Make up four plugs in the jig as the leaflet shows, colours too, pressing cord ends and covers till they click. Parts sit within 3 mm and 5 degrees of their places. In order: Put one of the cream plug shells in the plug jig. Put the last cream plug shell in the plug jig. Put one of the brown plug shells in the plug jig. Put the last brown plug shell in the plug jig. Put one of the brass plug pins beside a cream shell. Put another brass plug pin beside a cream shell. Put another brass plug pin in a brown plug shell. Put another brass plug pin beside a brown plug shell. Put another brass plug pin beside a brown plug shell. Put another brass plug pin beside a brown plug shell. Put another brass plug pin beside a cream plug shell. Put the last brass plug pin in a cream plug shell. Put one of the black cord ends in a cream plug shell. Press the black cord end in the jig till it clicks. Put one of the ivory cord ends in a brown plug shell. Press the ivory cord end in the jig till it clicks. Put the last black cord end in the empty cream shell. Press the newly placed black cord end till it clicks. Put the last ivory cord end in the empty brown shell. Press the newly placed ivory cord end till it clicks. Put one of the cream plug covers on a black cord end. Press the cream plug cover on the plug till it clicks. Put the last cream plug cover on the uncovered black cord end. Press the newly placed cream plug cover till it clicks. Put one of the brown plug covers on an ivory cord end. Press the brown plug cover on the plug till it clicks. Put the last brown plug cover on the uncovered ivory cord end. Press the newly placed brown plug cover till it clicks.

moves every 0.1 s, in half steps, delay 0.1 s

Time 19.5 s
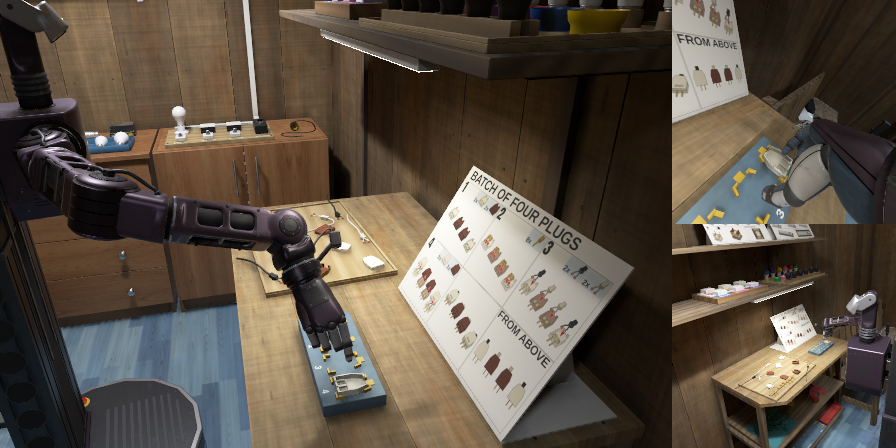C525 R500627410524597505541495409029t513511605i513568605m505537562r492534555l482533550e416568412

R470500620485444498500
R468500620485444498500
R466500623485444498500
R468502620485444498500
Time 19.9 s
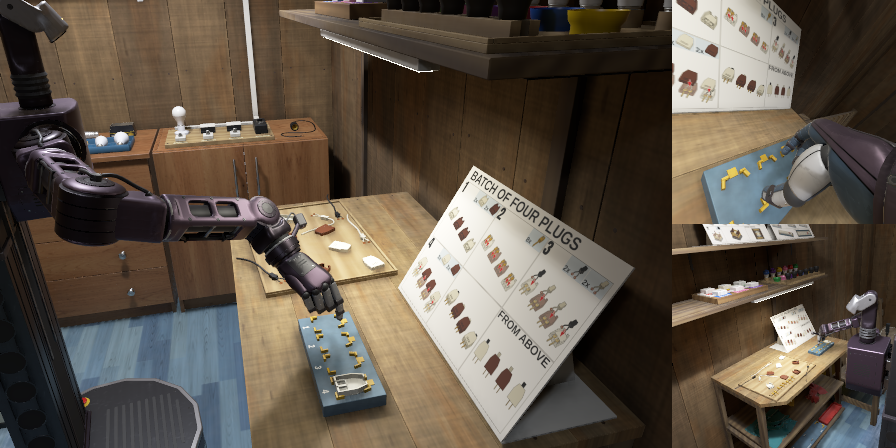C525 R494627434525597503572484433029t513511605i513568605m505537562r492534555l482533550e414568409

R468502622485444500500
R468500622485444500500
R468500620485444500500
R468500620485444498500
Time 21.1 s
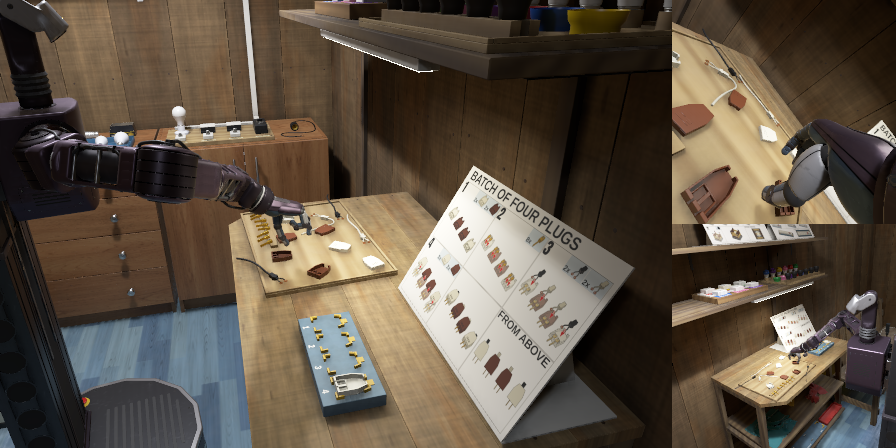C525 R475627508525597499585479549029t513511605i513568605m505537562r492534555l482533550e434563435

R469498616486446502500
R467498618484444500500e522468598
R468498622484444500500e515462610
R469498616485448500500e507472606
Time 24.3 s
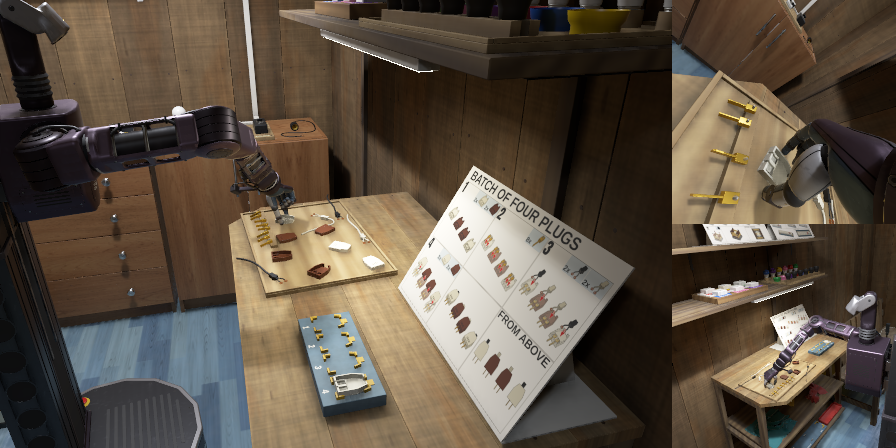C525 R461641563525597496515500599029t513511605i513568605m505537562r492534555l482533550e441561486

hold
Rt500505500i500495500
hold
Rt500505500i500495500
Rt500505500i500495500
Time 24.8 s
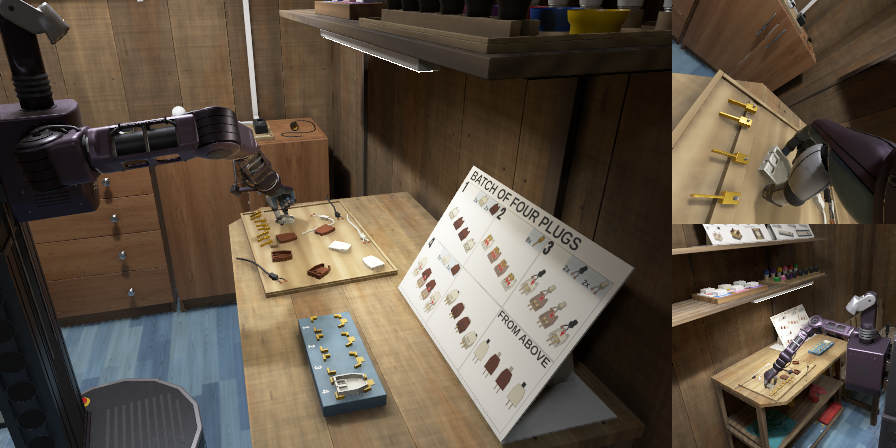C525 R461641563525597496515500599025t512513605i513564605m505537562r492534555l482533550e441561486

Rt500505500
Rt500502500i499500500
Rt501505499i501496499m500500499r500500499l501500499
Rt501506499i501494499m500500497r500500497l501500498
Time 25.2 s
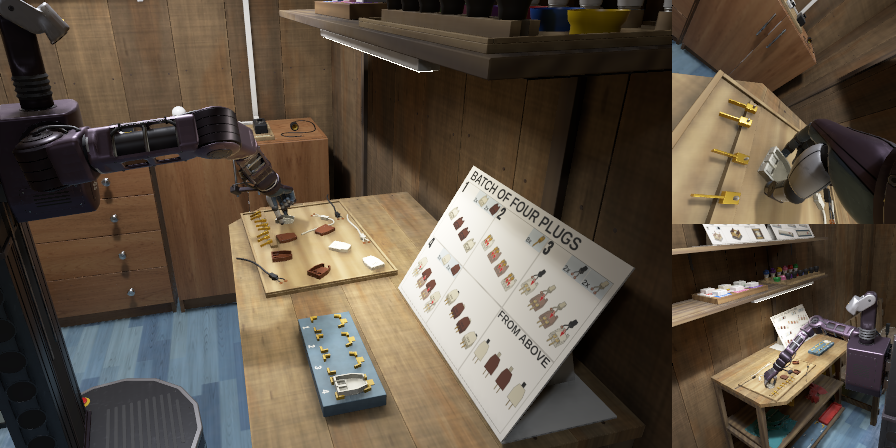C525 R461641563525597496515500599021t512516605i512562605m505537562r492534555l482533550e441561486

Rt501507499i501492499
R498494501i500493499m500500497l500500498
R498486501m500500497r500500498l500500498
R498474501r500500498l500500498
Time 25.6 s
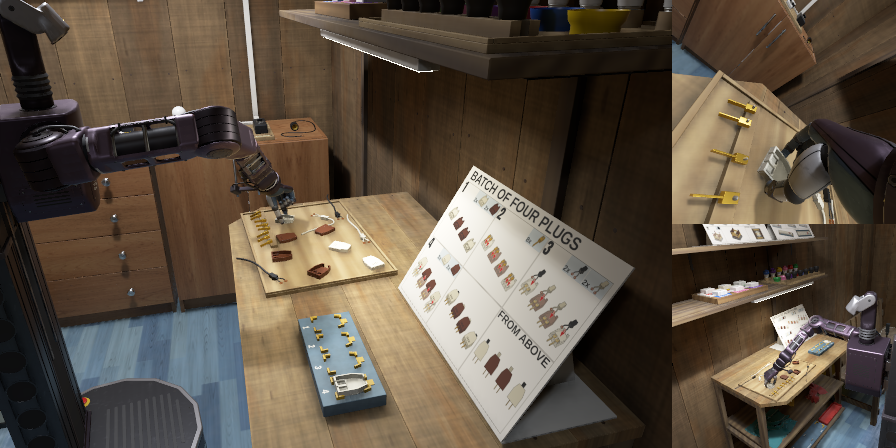C525 R461640563525597496515500599020t513516605i513561605m505537559r492534553l482533548e441561486

R496468501t500506499i501495499m500500498
R496476501t500505499r500501499l500501499
hold
hold
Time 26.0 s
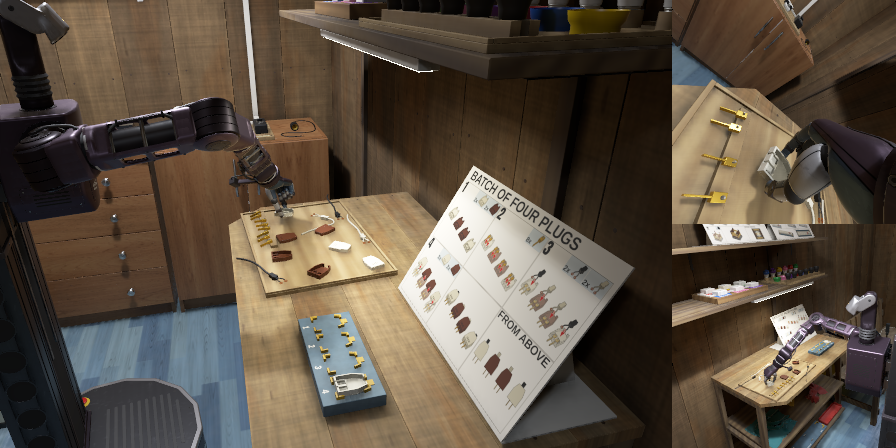C525 R461635563526597496515500599020t512516605i513561605m505537556r492534551l482534546e440557486

Rm500500501
hold
R498486499
R498464492501502498500
R499454465503506497500
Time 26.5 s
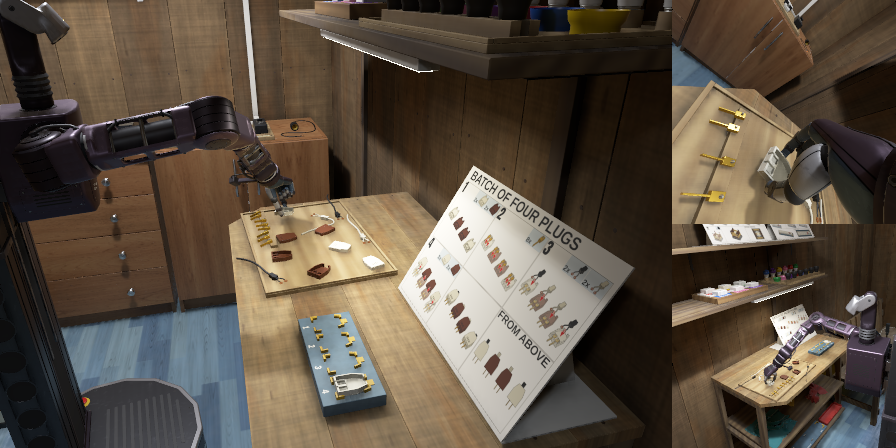C525 R461634563526597496515500599020t512516605i513561605m505537557r492535551l482534546e440556485

R500464421508514498500
R503480387510520497500
R503492369512524497500
R502498365514524496500e482546347
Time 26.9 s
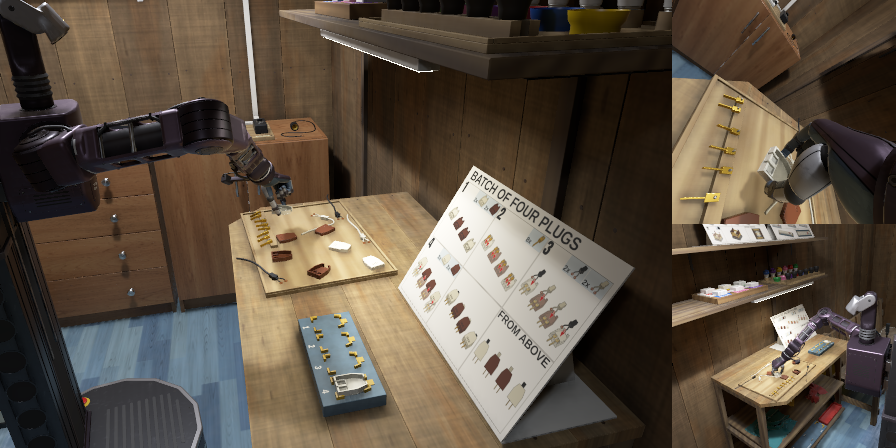C525 R462627542528596499527493596020t512516605i513561605m505537557r492535551l482534546e441555460

R502500365513526494500e466550341
R502500365512526497500t500507499e449554352
R503500363512526497500i500494499m500500499
R503500365512524497500r500500499
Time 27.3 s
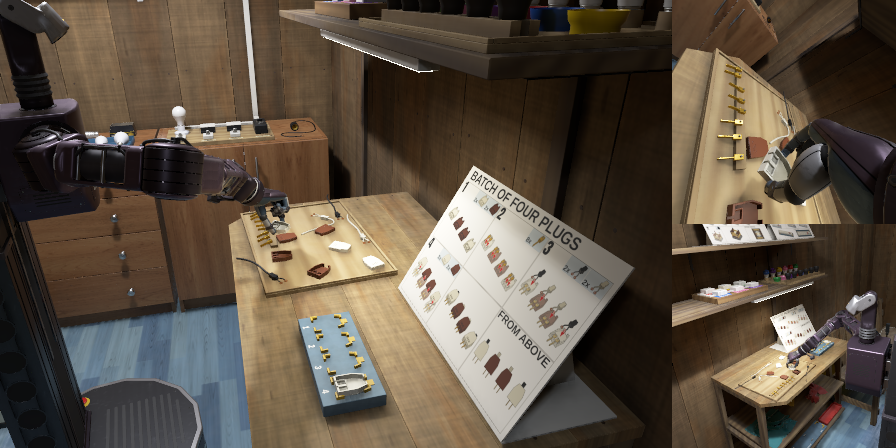C525 R462627517530595503542484589020t512516605i513561605m505537557r492535551l482534546e435563436

R503500365514524496500t501507499l500500499
R503500369514524496500m500500499
R502500375512522497500
R501500388510520499500t501506499i501495499
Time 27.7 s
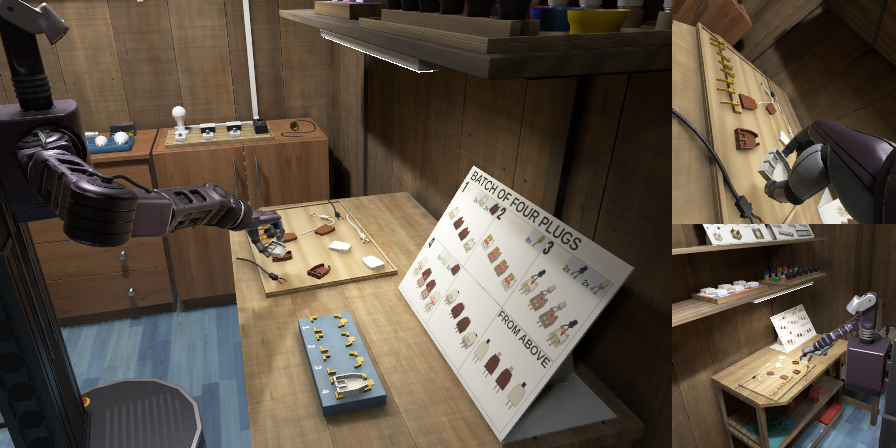C525 R464627490534594507556474579020t512516605i512561605m505537556r492534550l482534545e416570411

R503500402510518499500t500505499
R503500433506514500500m500500501r500500501l500500501
R502500468i500495500
R500500494500502500500
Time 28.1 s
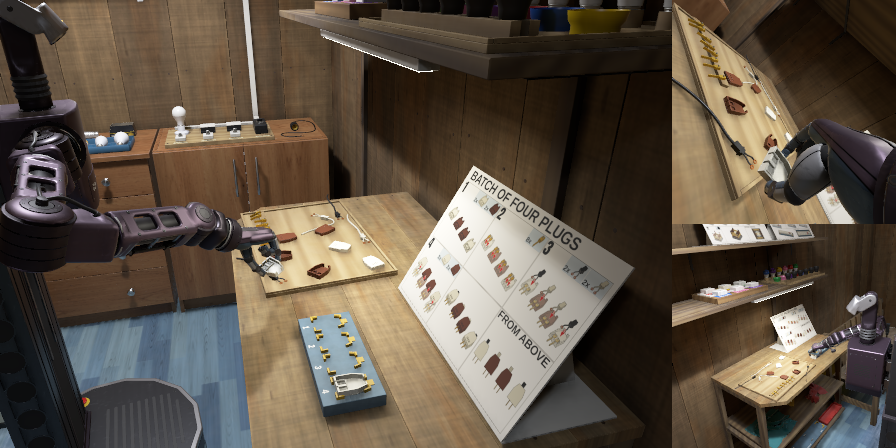C525 R464627472535593509564469570020t512516604i513561605m505537556r492534550l482534545e398572400

hold
hold
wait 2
R501500504
hold
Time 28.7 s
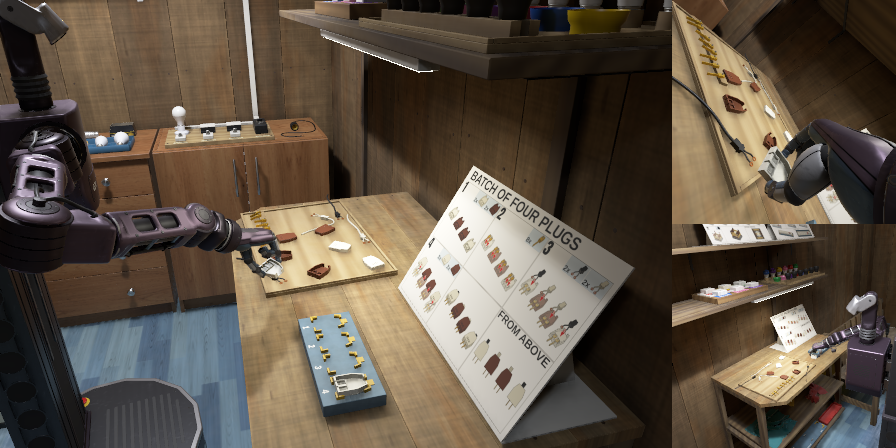C525 R464627471535593509564469570020t512516604i512561606m505537557r492534551l482534546e397573399

R501500504
hold
hold
hold
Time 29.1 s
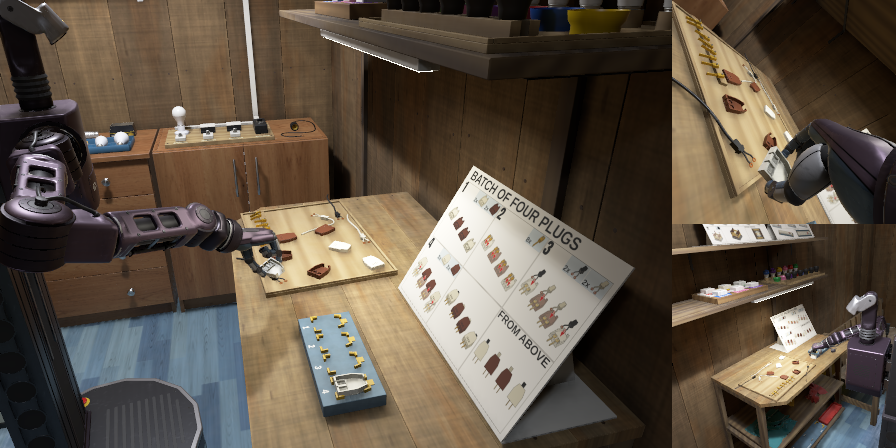C525 R465627472535593509564469570020t512516604i512561606m505537557r492534551l482534546e398572400

B500497500
B501488500
B503475501
B504463501
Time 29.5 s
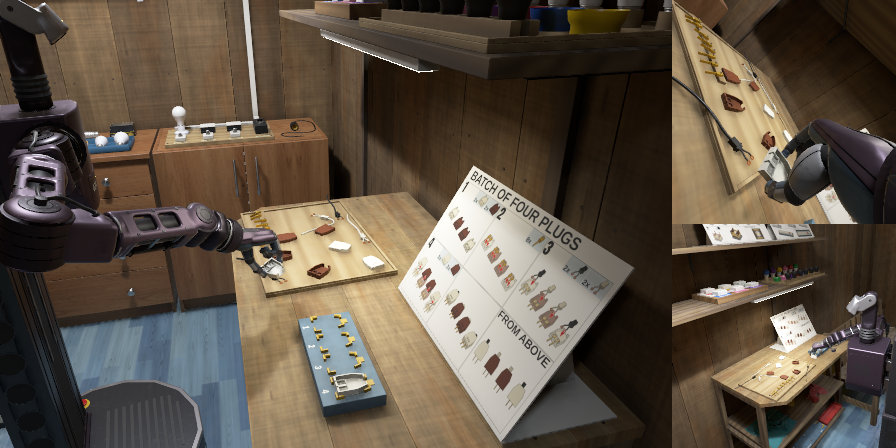C525 R466627470535593509564469570020t512516604i512561606m505537557r492534551l482534546e399572398

B505454501
R501502498 B506450501
B506450501
B505452501
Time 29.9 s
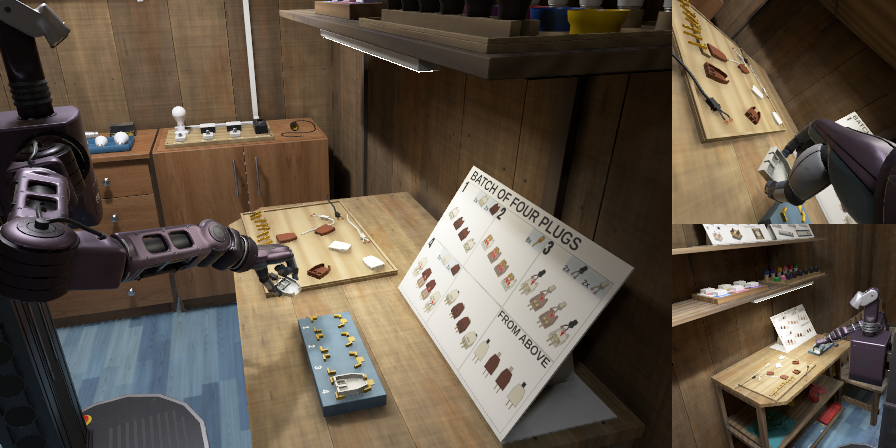C525 R476627452535593509564469570020t512516604i512561606m505537557r492534551l482534546e408573382

B504460501
B503470501
B502483501
hold
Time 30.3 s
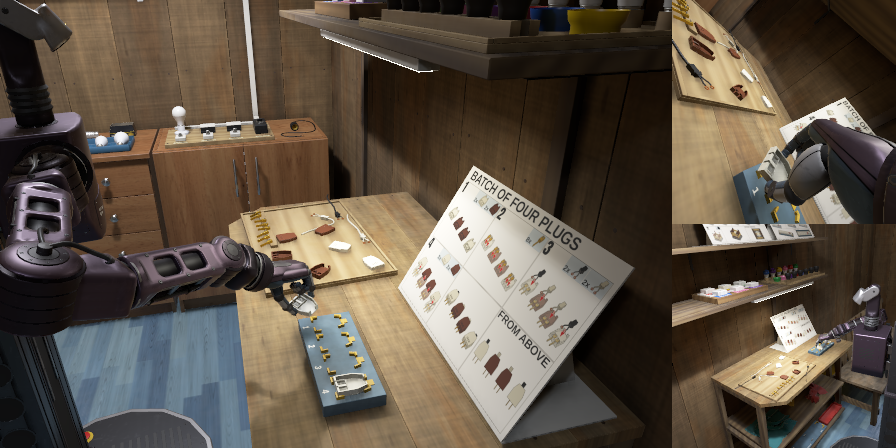C525 R484627438535593509564469571020t512516604i512561606m505537557r492534551l482534546e417572367

hold
hold
hold
hold
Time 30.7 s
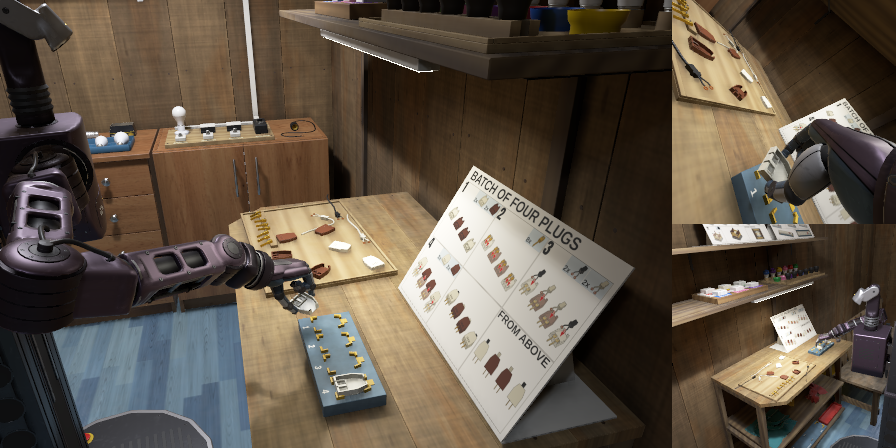C525 R483627439535593509564469571020t512516604i512561606m505537557r492534551l482534546e417572366

hold
hold
hold
hold
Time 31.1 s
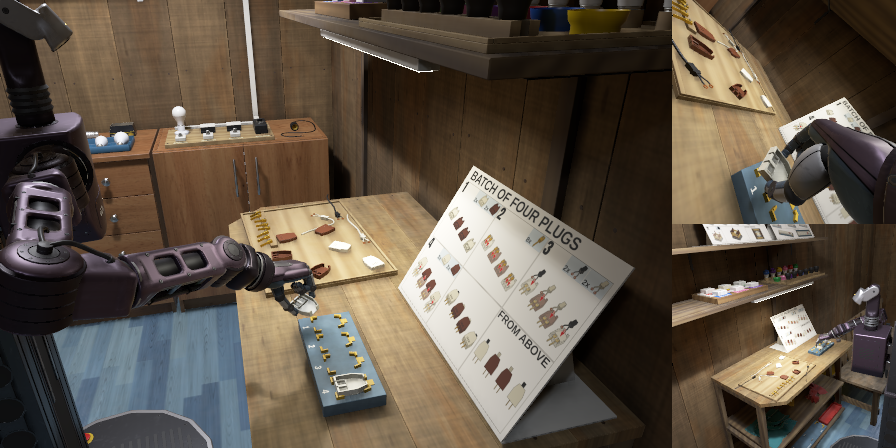C525 R484627438535593509564469571020t512516604i512561606m505537557r492534551l482534546e417572366

hold
hold
Re502496499
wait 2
Re499500498
Re499500498
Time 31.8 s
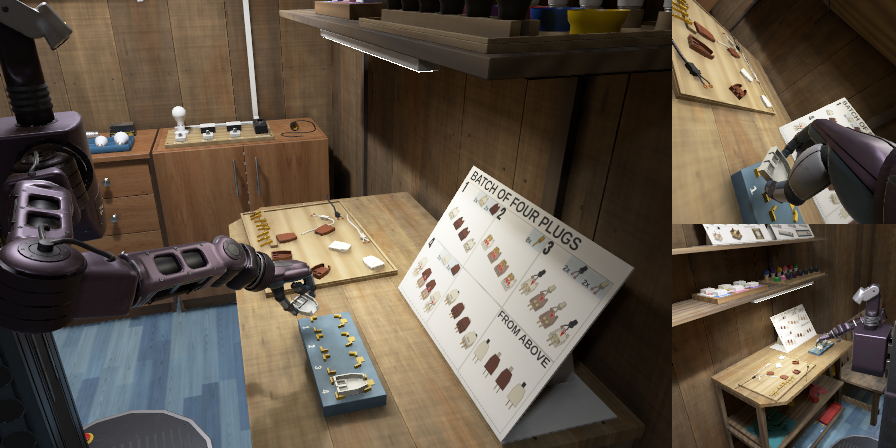C525 R484627438535593509564469571020t512516604i512561606m505537557r492534551l482534546e417572366

Re499500498
Re498500499
Re498500499
Re499500498
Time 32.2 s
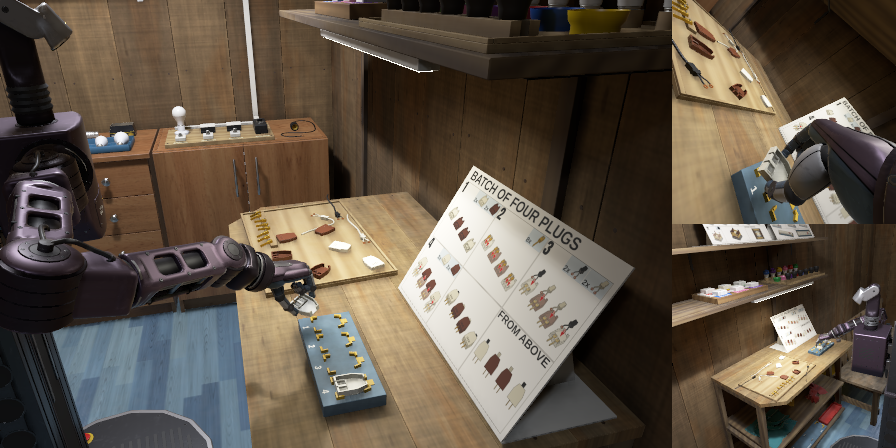C525 R484627438535593509564469571020t512516604i512561606m505537557r492534551l482534546e417572366

Re499498498
Re499498498
Re499498498
Re498500499
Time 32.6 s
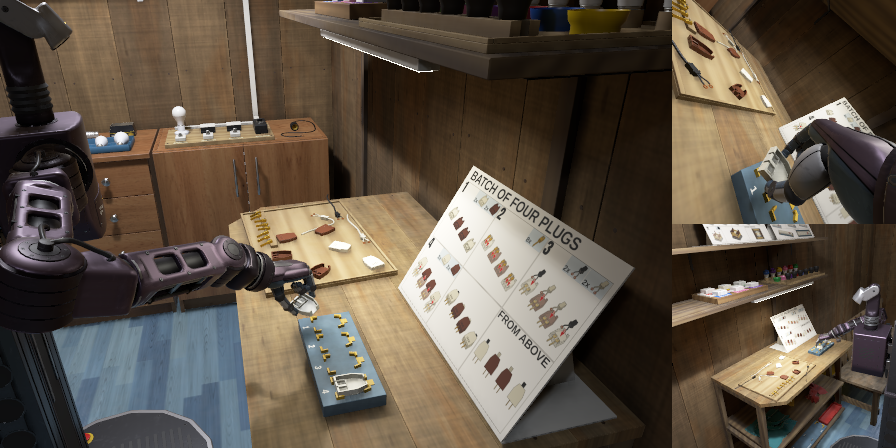C525 R484627438535593509564469571020t512516604i512561606m505537557r492534551l482534546e417572366

Re498500499
Re498500499
Re498500499
R502500501e500500500
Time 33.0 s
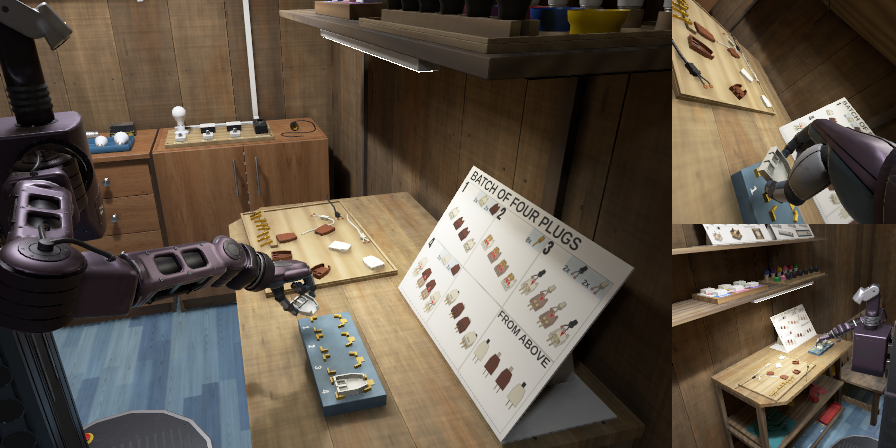C525 R484627438535593509564469571020t512516604i512561606m505537557r492534551l482534546e417572366

R513500501498496499500e507500502
R521500503496488499500e512502505
R521500501489474499500e512500507
R516498498484462496500
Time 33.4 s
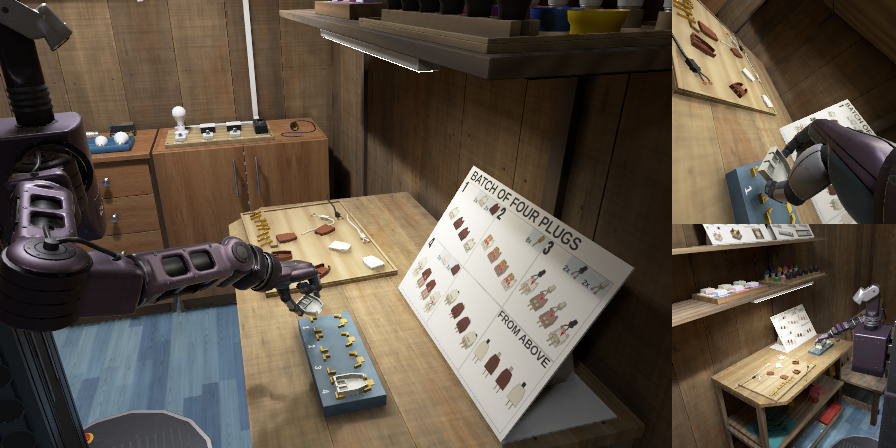C525 R486628438534593509559471575020t512516604i512561606m505537557r492534551l482534546e419572367

R513498501484454494500
R513500503482450494500
R515498500481444499500e605308600
R514498492478436504500
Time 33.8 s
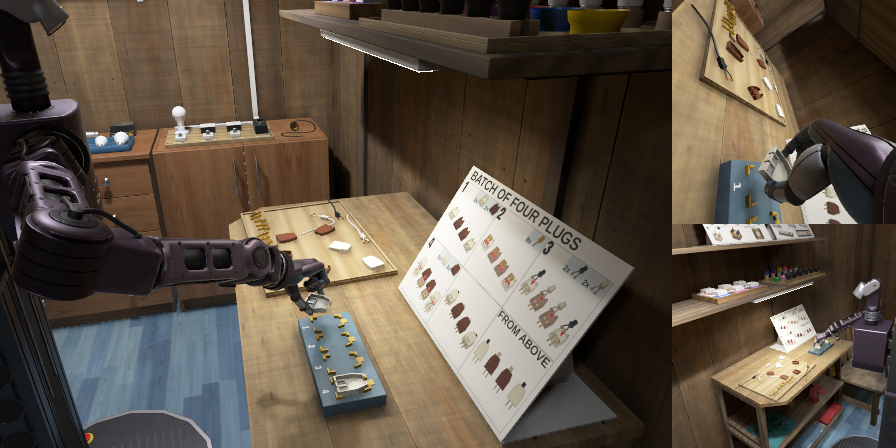C525 R489627440540592507537477590020t512516604i512561606m505537557r492534551l482534546e425564370

R512500491475426507500e601342614
R511488489475424517500
R507482480479430524500
R488492472466436530500
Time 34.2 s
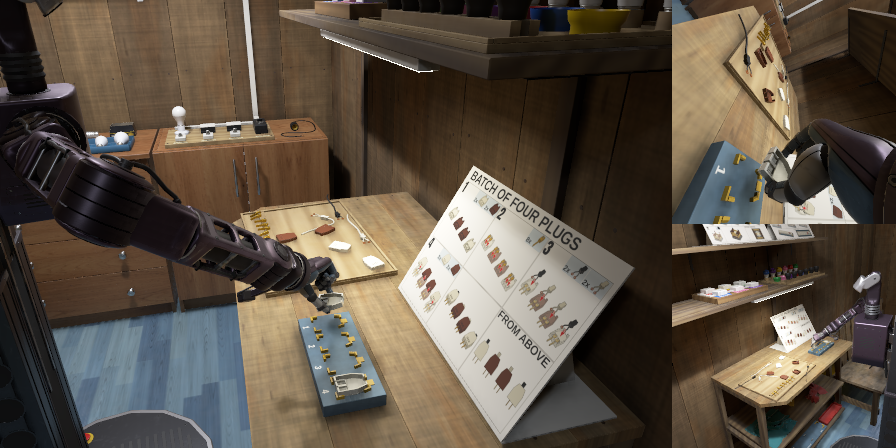C525 R494629441546587517499481598020t512516604i512561606m505537557r492534551l482534546e438551380

R492498484458454521500e585386618
R496504493459468517500t499505500i501494499
R492510494464480514500
R492510492
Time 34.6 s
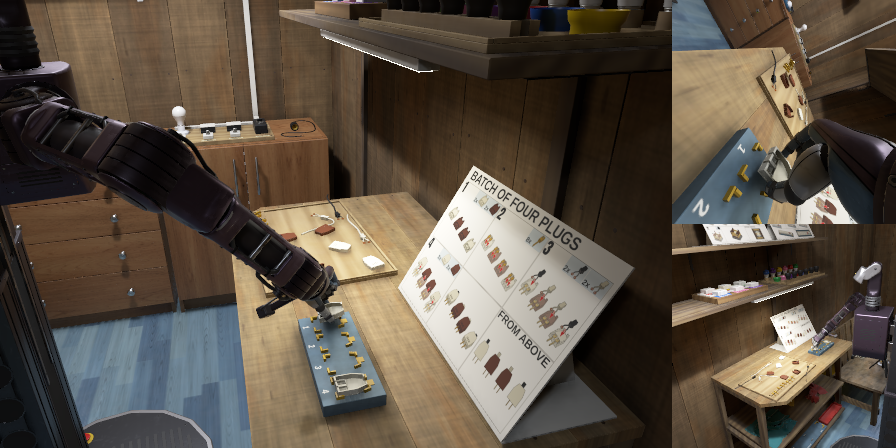C525 R494633439540590517479491597020t512516605i512561606m505537557r492534551l482534546e445546388

R495504495t501505499i501495499
R496498499
Re484492556
Re476504543
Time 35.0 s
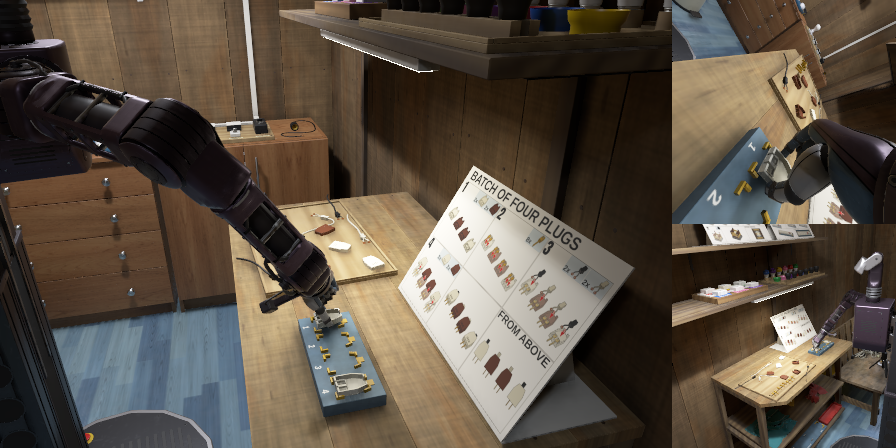C525 R494635438535593509476499597020t512516605i513561605m505537557r492534551l482534546e450541395

Re472510536
Re472508536
Re475508538
Re475508538
Re475510538
Re473508538
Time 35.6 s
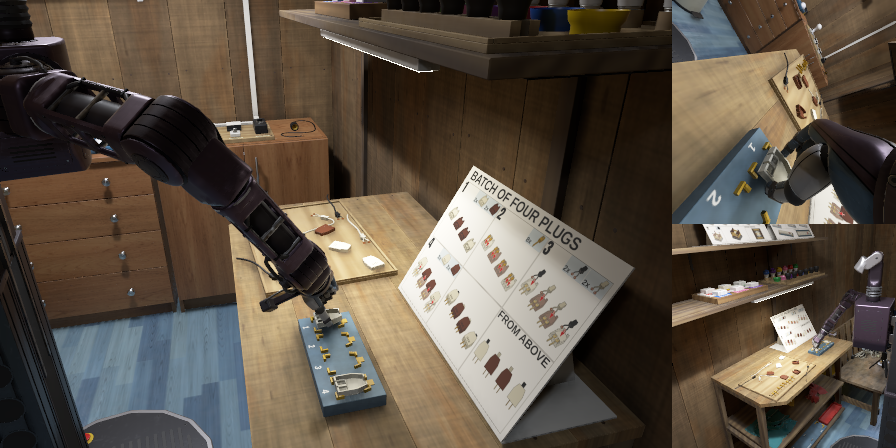C525 R493635438535593509476500597020t512516604i513561605m505537557r492534551l482534546e450540396

R498496501e472508536
hold
Re472508536
Re473508538
R498498501e473508538
Re473508538
Re473508538
Re473508538
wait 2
Re473508538
Re473508540
Re473508540
Re473508540
Re473508540
Rt502506499e473508540
Re473508540
Re473508540
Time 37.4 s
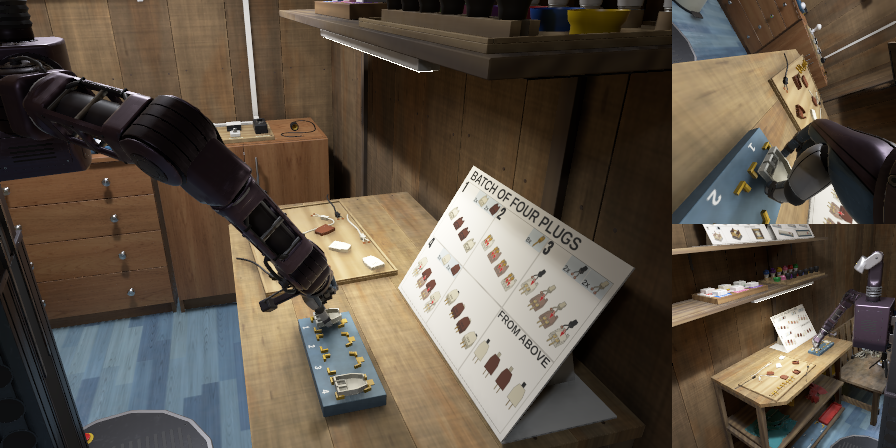C525 R493634438535593509476500597020t513516604i513561605m505537557r492534551l482534546e450540396

Re473508540
Re473508540
Re473508540
Rt500505500i500495499
hold
R496500501500498500500e493514489
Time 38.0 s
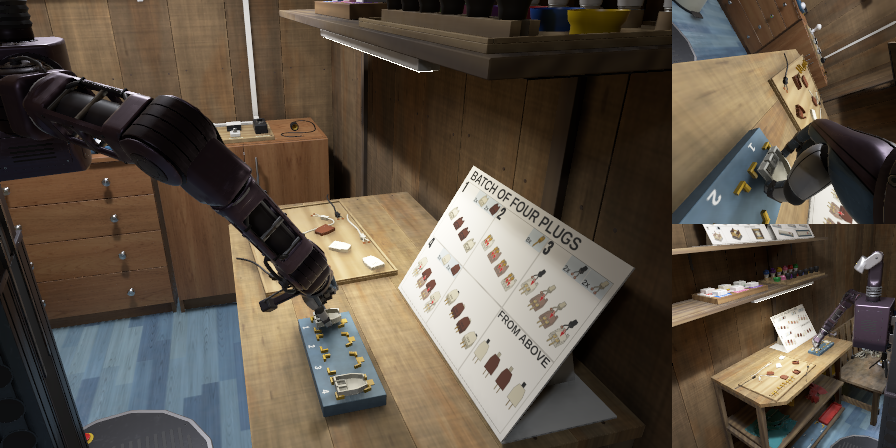C525 R493634438535593509476500597020t513516605i513561605m505537557r492534551l482534546e450540396

R497504503501496498500e493518487
R499506502501494498500e493524487
R499506502e493522489
R498504501e496518491
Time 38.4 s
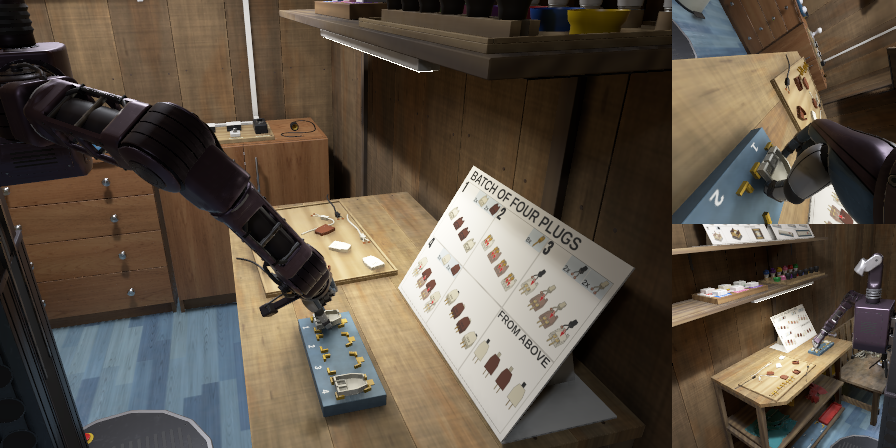C525 R493636438536592511474498597020t513516605i513561605m505537557r492534551l482534546e450542395

R496502501497500503500
R498500501496500509500t499505499
R501502504496500516500
R501504504496500518500
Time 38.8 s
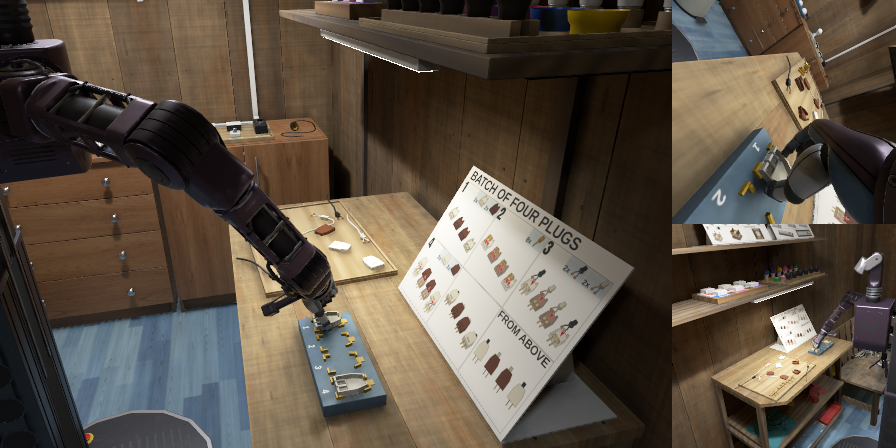C525 R493636438531595510474499596020t512516605i513561605m505537557r492534551l482534546e452541399

R501502502497500511500e491510558
R500500500e485512543
R498498501e481510536
Re481510536
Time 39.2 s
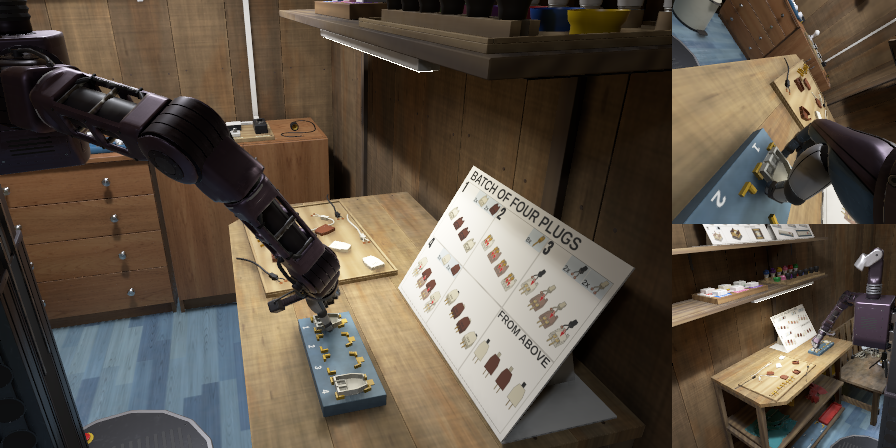C525 R493637439526596509474498596020t512516605i513561605m505537557r492534551l482534546e453542402

Re481508536
Re481510536
Re481510536
Re481510536
Re481510536
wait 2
Rt500504500i500496500e481510536
Rt500501500i500499500e481510538
Rt500499500i500501500e481510538
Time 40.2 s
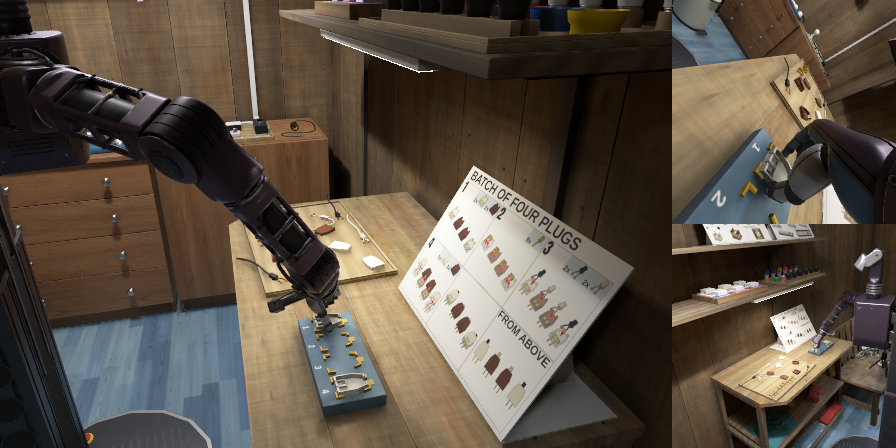C525 R493637439526596509474498597020t512516605i512561605m505537557r492534551l482534546e453541402

Rt500497500i500503500e481510538
Rt500496500i500504500e481510538
Re481510538
Rm500500503r500500502l500500501e481510538
Ri500501500r500499502l500499502e481510538
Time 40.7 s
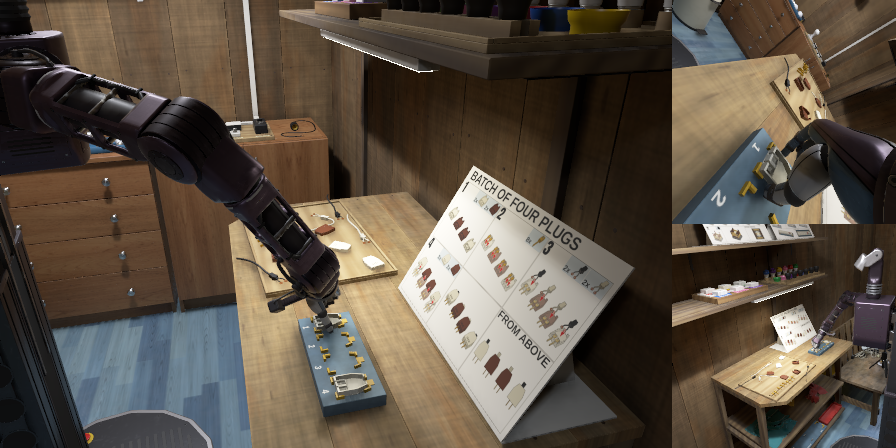C525 R493637439526596509474498597026t512512605i512565605m505537557r492534551l482534546e453541402

Ri500501500m500500504r500499503l501499502e481510538
R498494501t501500500m500500503r500500503l501499503
R498488501r500500502l500500501
R498478501l500500501
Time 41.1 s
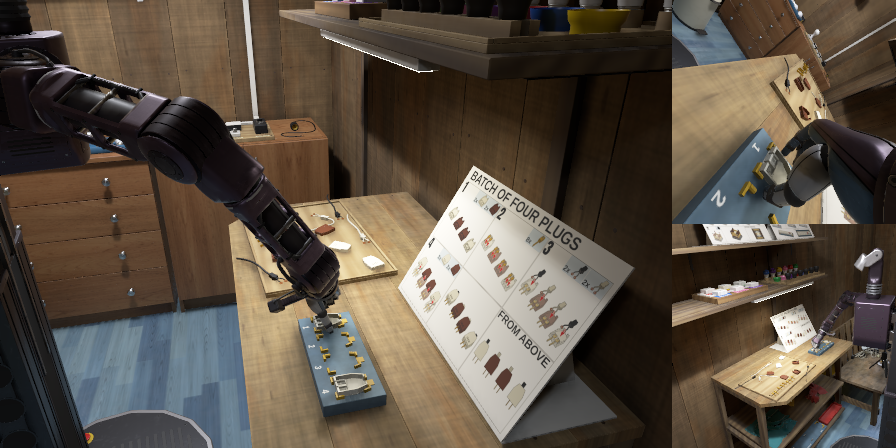C525 R493637439526596509474498597027t512512605i512566605m505537561r492534554l482533548e453541401

R499472502m500500501r500500501l500500501
R497482503e468502537
R498492501e468514537
R498498501e468518535
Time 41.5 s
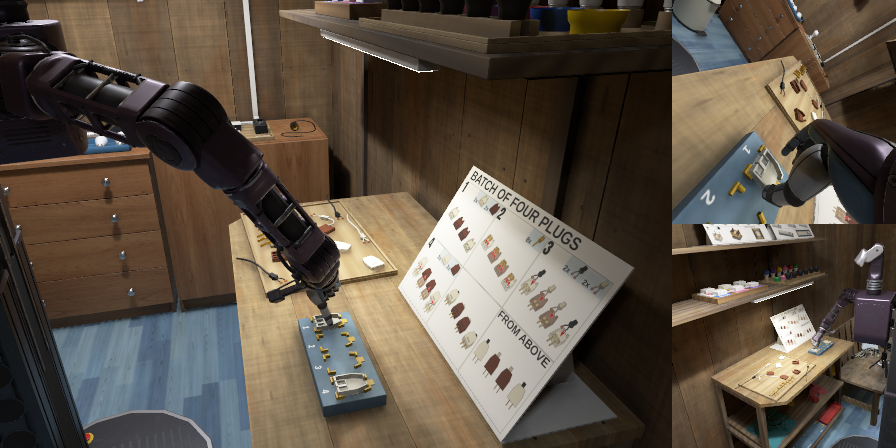C525 R494633439526596508474499597027t513512605i512566605m505537562r492534555l482533550e453537402

R498496501e468516535
Re468516535
Re468516537
Re468516537
Re468518537
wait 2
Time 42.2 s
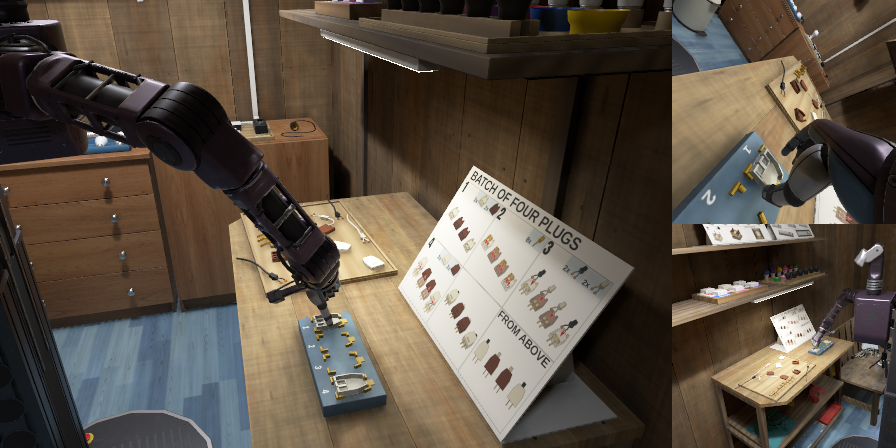C525 R494633439526596508474499597027t513512605i512566605m505537562r492534556l482533550e453537402

R495478505500496500500t500499500i500502500
R493464512502490499500
R490468523503482497500e501486502
R487488528505478497500e501508502
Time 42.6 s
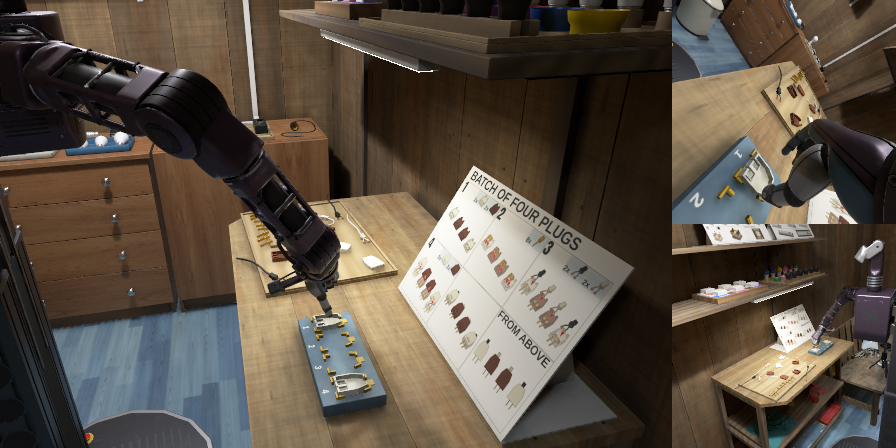C525 R493628440526596511469498595029t513511605i512568605m505537562r492534556l482533550e453533402

R491498521501484498500
Re458530536
Re456532528
Re454534522
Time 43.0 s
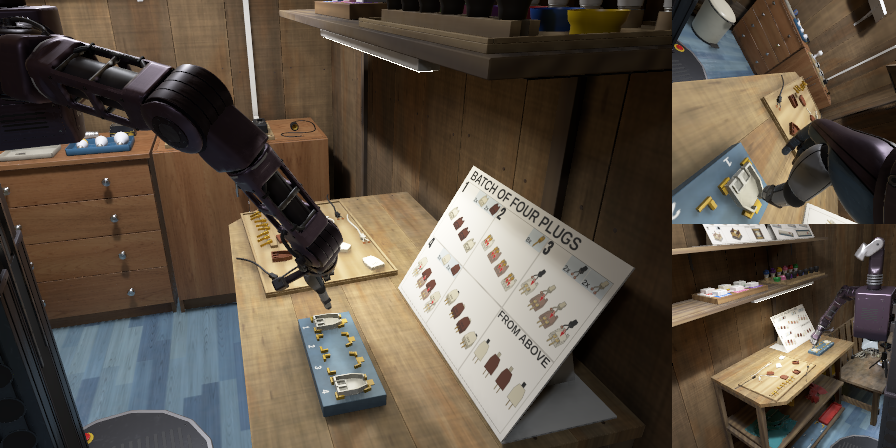C525 R492628444526595515461497592029t513511605i512568605m505537562r492534556l482533550e454532405

Re454534522
Re454534522
Re454534522
Re454534522
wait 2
Re454534522 B502504500
Re454534522 B508514500
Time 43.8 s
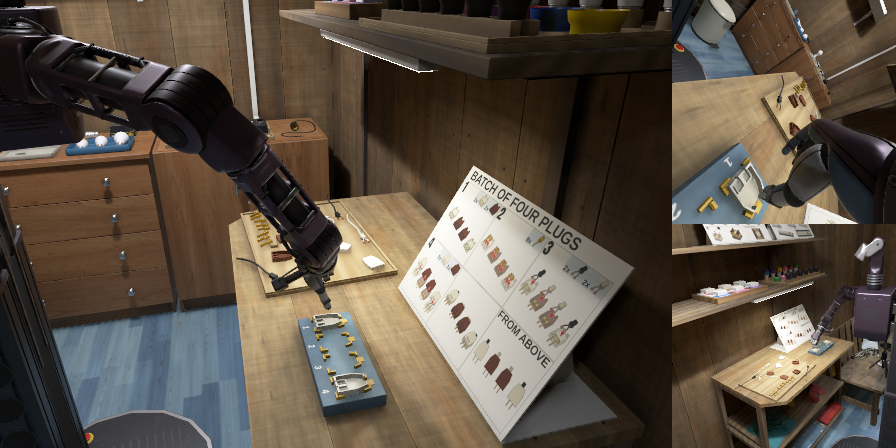C525 R492627444526595515461497592029t513511605i512568605m505537562r492534556l482533550e454532405

Re454534522 B517528499
Re454534522 B524538499
Re454536522 B526542499
Re452536523 B524540500
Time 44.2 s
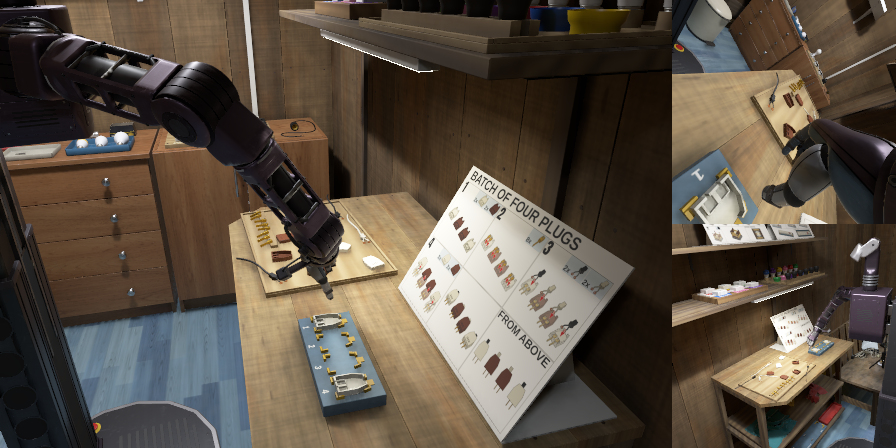C525 R493627455527595515461497592029t513511605i512568605m505537562r492534556l482533550e456532417

Re452536523 B518532500
R496498493502500499500e452534523 B510517500
Re454534522
Re455532524
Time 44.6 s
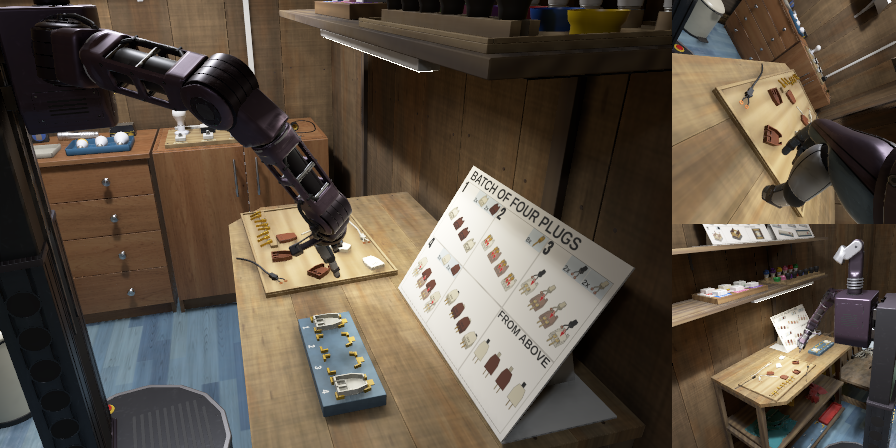C525 R496627472526595514461497592029t512511605i512568605m505537562r492534556l482533550e458533432

Re455532526
Re455532526
Re455532524
Re454532522
